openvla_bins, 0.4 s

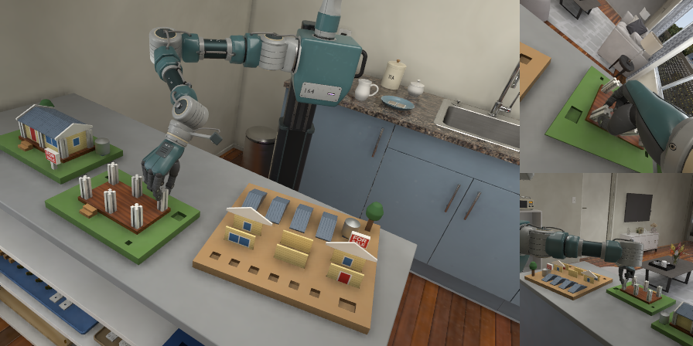R -253 54 969, -18 84 51, -51 37 -78, 6, tips 15 32 124, 15 62 125, 7 44 71, -10 41 63, -21 40 57. Base. Camera 1538, 15 -84 -53

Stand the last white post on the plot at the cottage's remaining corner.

127 129 129 128 128 128 23 128 124 128 128 131 129 128 128 128 128 128 128 128 128 128 128 128 128
